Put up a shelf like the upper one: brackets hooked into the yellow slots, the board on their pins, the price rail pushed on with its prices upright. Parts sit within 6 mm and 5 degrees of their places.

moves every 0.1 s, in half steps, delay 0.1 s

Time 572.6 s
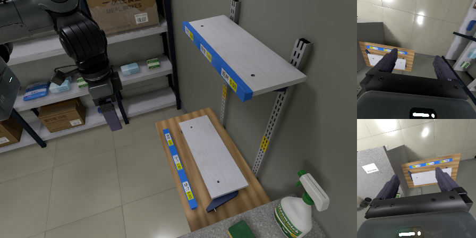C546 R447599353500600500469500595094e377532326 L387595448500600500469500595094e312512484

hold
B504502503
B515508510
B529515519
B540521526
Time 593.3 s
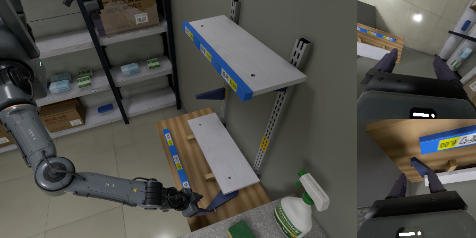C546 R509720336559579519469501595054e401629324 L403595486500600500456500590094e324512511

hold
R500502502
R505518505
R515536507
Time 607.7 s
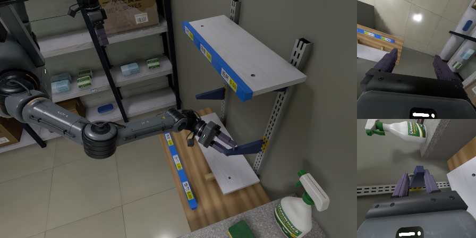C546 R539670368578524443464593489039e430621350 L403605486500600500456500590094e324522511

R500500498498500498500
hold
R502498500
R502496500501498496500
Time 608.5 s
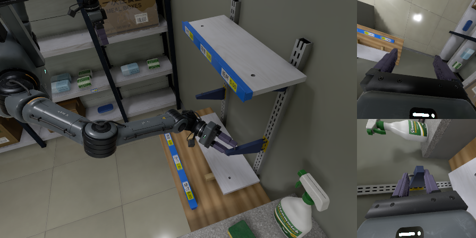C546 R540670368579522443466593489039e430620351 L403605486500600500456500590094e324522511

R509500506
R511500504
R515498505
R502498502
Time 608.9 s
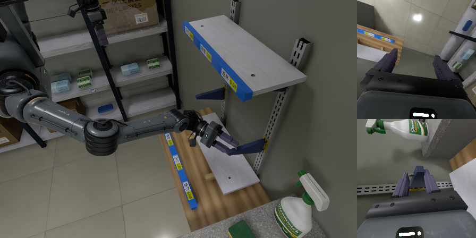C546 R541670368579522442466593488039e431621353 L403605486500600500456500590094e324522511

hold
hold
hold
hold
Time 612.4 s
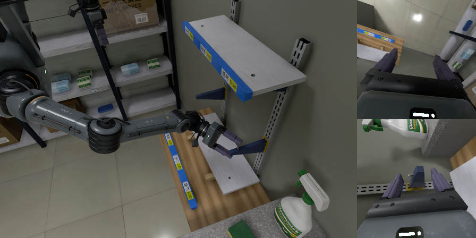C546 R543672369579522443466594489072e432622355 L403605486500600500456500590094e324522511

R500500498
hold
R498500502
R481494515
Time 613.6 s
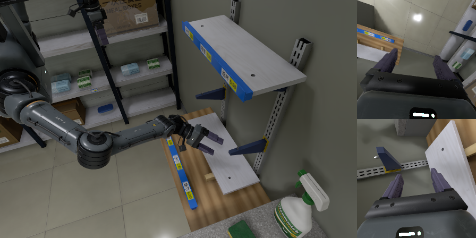C546 R528691386586543473455589499072e426625344 L403605486500600500456500590094e324522511

R475568536522456494500
R470564543517456487500
R462564550510456481500e497532514
R458562551506462479500e503542529
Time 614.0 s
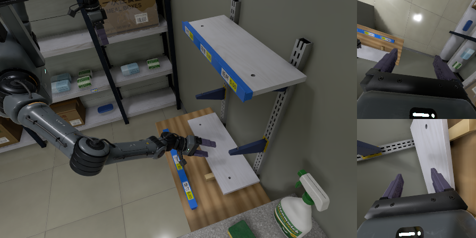C546 R521706395591540508460592498072e422627340 L403605486500600500456500590094e324522511

R458558549504470480500
R466544540501478484500
R474530528500486488500
R490516512499492494500
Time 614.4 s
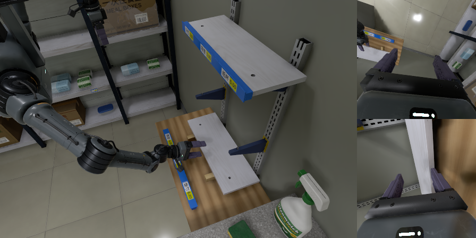C546 R513717405592527528474596493072e422637346 L403605486500600500456500590094e324522511

R497506504
hold
hold
R517514505502502500500
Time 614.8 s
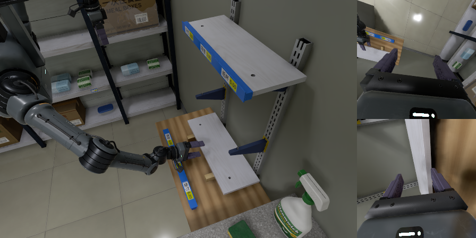C546 R512719406592526530476597491072e422640348 L403605486500600500456500590094e324522511

R534528513
R543526518
R544518514
R543512512
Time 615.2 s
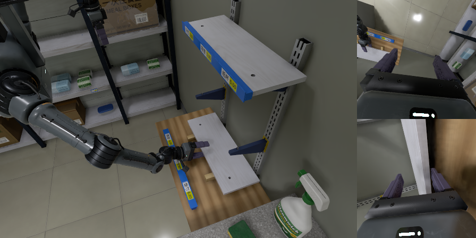C546 R520723409592525530476597493072e423644355 L403605487500600500456500590094e324522511

R535510511
R519506506
hold
hold
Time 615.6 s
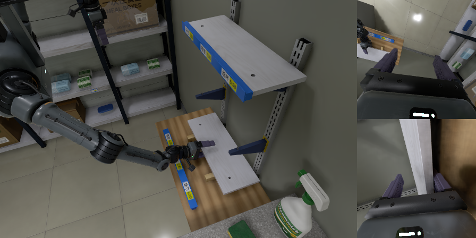C546 R526725411592526529475597493072e423648362 L403605487500600500456500590094e324522511

hold
R500500502500500500460
R500500502500500500460
R500500500500500500460
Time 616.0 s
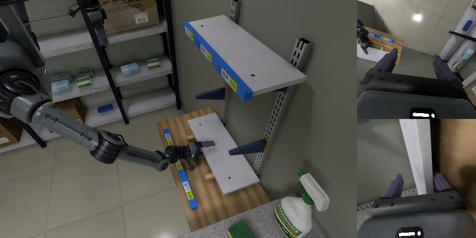C546 R526725410592526529475597493072e423648362 L403605486500600500456500590094e324522511

R500500500500500500460
R502498500500500500460
R502498500500500500460
R502498500500500500473
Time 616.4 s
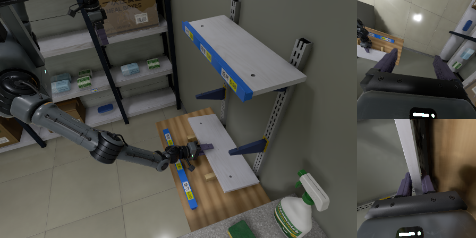C546 R525725410592526529475597492021e423648362 L403605486500600500456500590094e324522511

hold
hold
hold
R494482497
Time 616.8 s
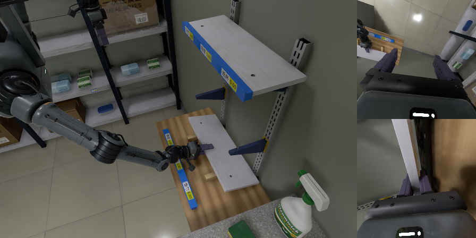C546 R526725411592525529476597493020e423648362 L403605486500600500456500590094e324522511

R485460495e512456457
R464438485e508442436
R447426478
R431426475
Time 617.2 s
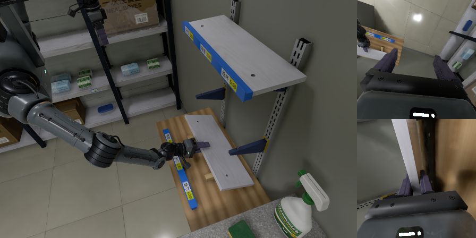C546 R519717408591529529473596491022e424640353 L403605486500600500456500590094e324522511

R425428476
R425426476
R429422475
R437416476505500493500
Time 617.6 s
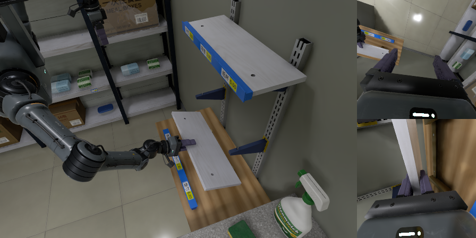C546 R501703403591529529473596491022e419629336 L403605486500600500456500590094e324522511

R447408480e467458449
R460396486503502493500e466454453
R472388489504502491500
R483384493506500491500
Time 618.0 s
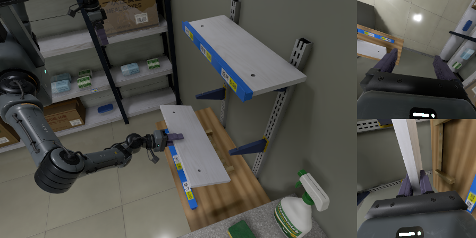C546 R488684399592528528474596491022e410618323 L403605486500600500456500590094e324522511

R491384494506498491500
R501380496506500489500
R512386500505500487500
R546424515506500481500
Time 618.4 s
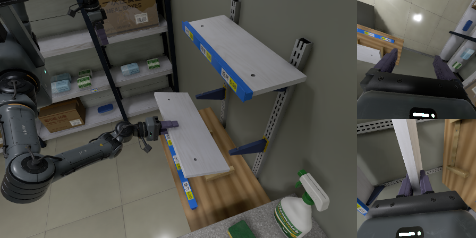C546 R486661397593524529477597493022e399609313 L403605486500600500456500590094e324522511

R583468526509500475500
R600500533509500475500
R598514531509500475500e580536570
R589518527506500479500e570536570
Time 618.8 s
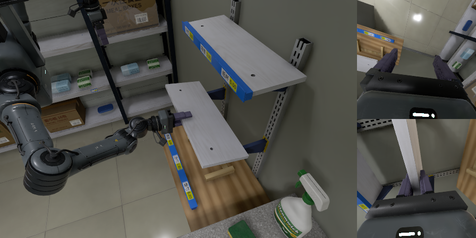C546 R503656403595509530491600498022e407612319 L403605487500600500456500590094e324522511

R583512526505500483500e557534566
R572510520505502487500
R558504517502502488500
R548500513
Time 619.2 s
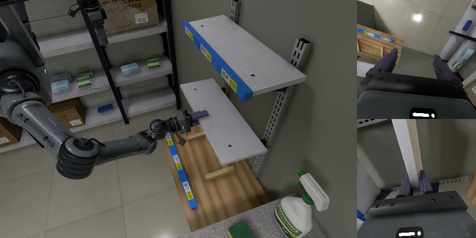C546 R520661408595499530500600501022e420619332 L403605486500600500456500590094e324522511

R541500512501500492500
R526496505
hold
hold
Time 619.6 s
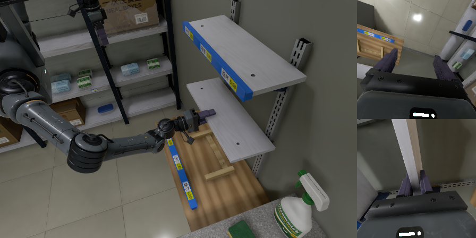C546 R526662411595497530502600501022e423621338 L403605487500600500456500590094e324522511

R502494498503500494500
hold
R504494501501500494500
R502492500501500494500
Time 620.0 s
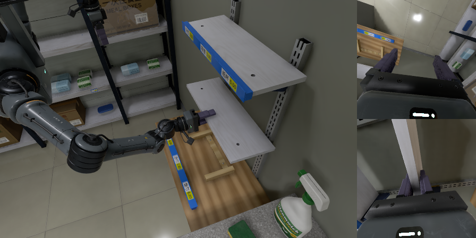C546 R526662410595497530503600501022e423622338 L403605486500600500456500590094e324522511

hold
R502494500503500494500
R506498503504500489500
R509502506503500484500
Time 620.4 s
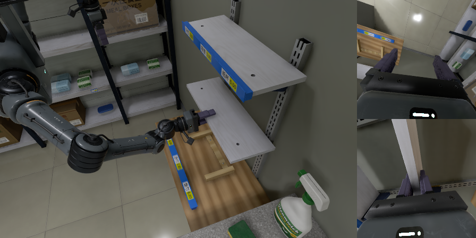C546 R526662410595495530505600502022e423622339 L403605486500600500456500590094e324522511

R507506503502500488500
R504506501
R502508498
R502512498
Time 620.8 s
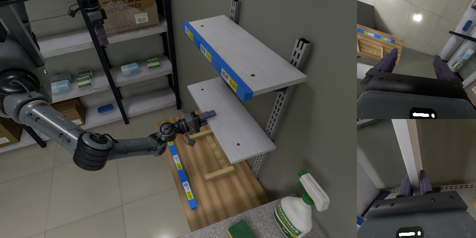C546 R527664411595490530509600503022e425626342 L403605486500600500456500590094e324522511

R502512500500500498500
R502510500
R504502499500500498500
hold
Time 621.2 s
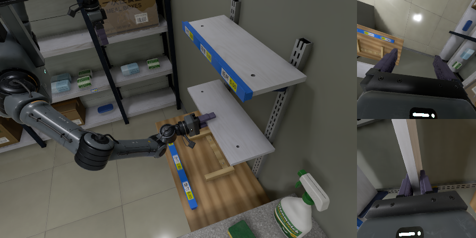C546 R527667411595491530509600503022e425627344 L403605486500600500456500590094e324522511

hold
hold
R502500500500500500534
hold
hold
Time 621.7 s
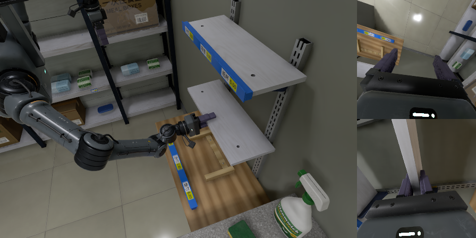C546 R527667411595492530507600502021e425627343 L403605486500600500456500590094e324522511

hold
hold
hold
hold
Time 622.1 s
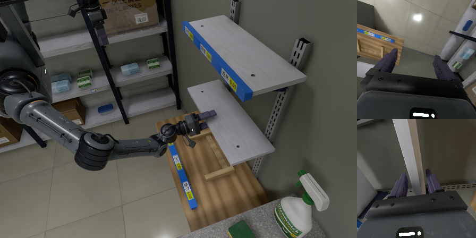C546 R528667411595492530508600503055e425627343 L403605486500600500456500590094e324522511

hold
hold
R475502491
R450504483500500502500
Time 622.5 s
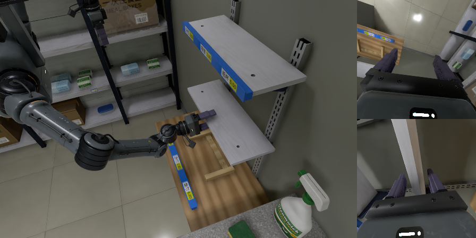C546 R527667411595491530508600503056e425627343 L403605486500600500456500590094e324522511

R427512476497498506500e478482457
R420516473496498511500e473474450
R439522478491498525500
R464530485484494540500
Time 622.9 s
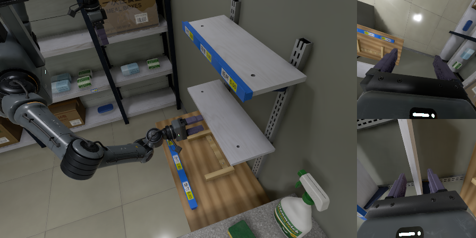C546 R511670406595500531500600500056e420624334 L403605486500600500456500590094e324522511

R476536489483492546500
R476542489483494548500
R470552488483494550500
R464560485483494550500
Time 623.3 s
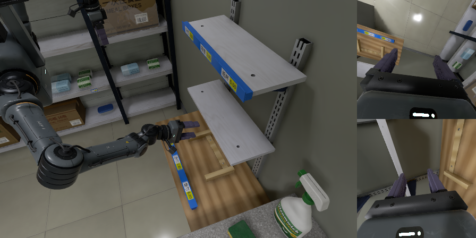C546 R505679403588535533467593487056e412614324 L403605486500600500456500590094e324522511

R456576484483496548500
R450590483485498546500
R448596486485500548500
R451592489485502548500e533500531
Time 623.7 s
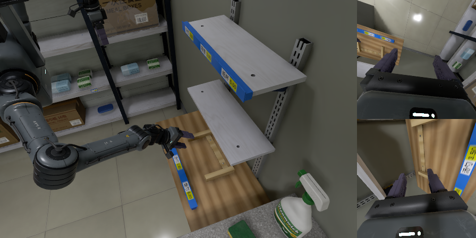C546 R495697399568567529437574476056e411611322 L403605486500600500456500590094e324522511

R459576490483502548500
R465562491481504547500
R469550492481504549500
R471542493481504549500
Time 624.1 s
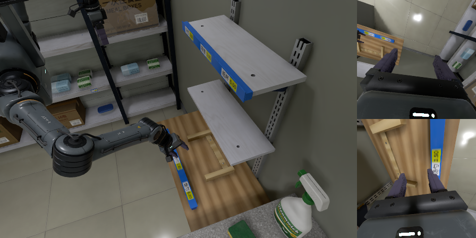C546 R486713397540590517415543470056e419612331 L403605486500600500456500590094e324522511

R475534491481504545500
R477526494482504541500
R480518496486504534500
R488512498489502524500
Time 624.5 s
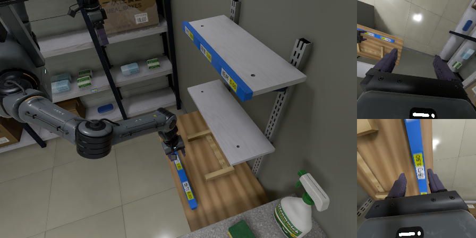C546 R481720396508600504405509469056e429614345 L403605486500600500456500590094e324522511

R494508497493500513500
hold
R498500500
hold
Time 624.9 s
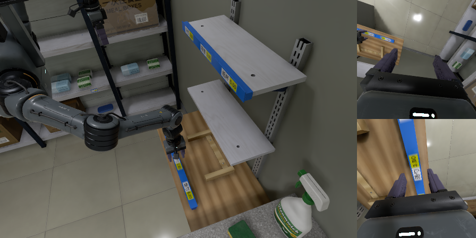C546 R480721395499600500405499470056e432616353 L403605486500600500456500590094e324522511

R500504500
R502520500
R502538500
R502550502500500498500e505518519
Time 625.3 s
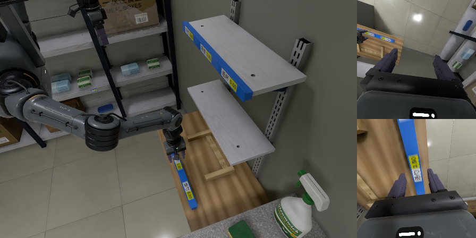C546 R480724395500600500405499470056e432617353 L403605486500600500456500590094e324522511

R502554502
R502544500
R500532500
R502516500
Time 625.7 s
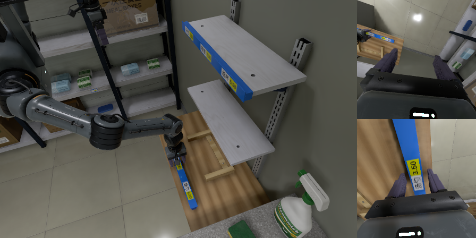C546 R480734396500600500405500470056e433621357 L403605486500600500456500590094e324522511

R500506500
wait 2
R500500500500500500460
R500500500500500500460
R500500500500500500460
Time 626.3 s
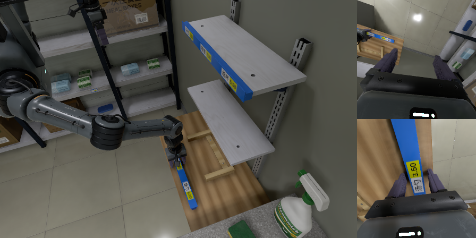C546 R480736396500600500405500470056e433623358 L403605486500600500456500590094e324522511

hold
R500498500500500500460
R500498500500500500466
hold
